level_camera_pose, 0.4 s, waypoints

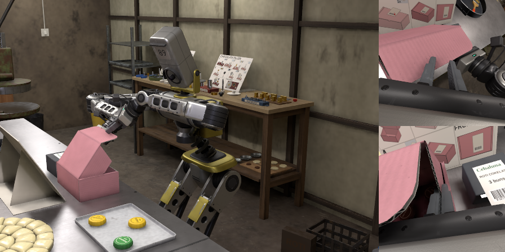R -439 573 1830, -71 53 -47, -54 3 84, 2. L -313 464 1749, -72 64 27, 11 -28 95, 25. Base. Camera 703, 0 25 97, 100 0 0
R390643708429553453446503584002 L422616687428564527511472595025 B500500500

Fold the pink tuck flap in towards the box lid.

R390643708429553453446503584000 L422618687427563526511473596025
